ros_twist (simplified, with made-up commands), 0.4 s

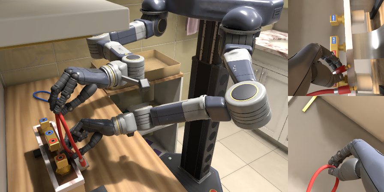R 675 122 1147, 82 2 -58, 58 2 82, 4, tips 17 35 126, 26 54 127, 8 55 127, -10 43 56, -22 42 51. L 652 72 960, 89 17 -42, -33 88 -35, 12, tips 15 -33 125, 24 -59 127, 7 -60 126, -10 -40 67, -21 -39 59. Base. Camera 804 583 1432, -55 -66 -50, -77 64 0

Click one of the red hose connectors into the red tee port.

right_twist: {linear: {x: 0.001, y: 0.000, z: 0.003}, angular: {x: 0.00, y: 0.00, z: 0.00}}
right_gripper: {position: 0.000}
right_thumb: {thumb_x: 0.000, thumb_y: 0.000, thumb_z: 0.000}
right_index: {index_x: 0.000, index_y: 0.000, index_z: 0.000}
right_middle: {middle_x: 0.000, middle_y: 0.000, middle_z: 0.000}
right_ring: {ring_x: 0.000, ring_y: 0.000, ring_z: 0.000}
right_little: {little_x: 0.000, little_y: 0.000, little_z: 0.000}
left_twist: {linear: {x: 0.000, y: -0.001, z: 0.004}, angular: {x: 0.02, y: -0.01, z: -0.01}}
left_gripper: {position: 0.000}
left_thumb: {thumb_x: 0.017, thumb_y: -0.117, thumb_z: -0.074}
left_index: {index_x: -0.012, index_y: 0.062, index_z: -0.032}
left_middle: {middle_x: -0.005, middle_y: 0.050, middle_z: -0.035}
left_ring: {ring_x: 0.000, ring_y: -0.002, ring_z: -0.008}
left_little: {little_x: 0.001, little_y: 0.000, little_z: -0.006}
cmd_vel: {linear: {x: 0.000, y: 0.000}, angular: {z: 0.000}}
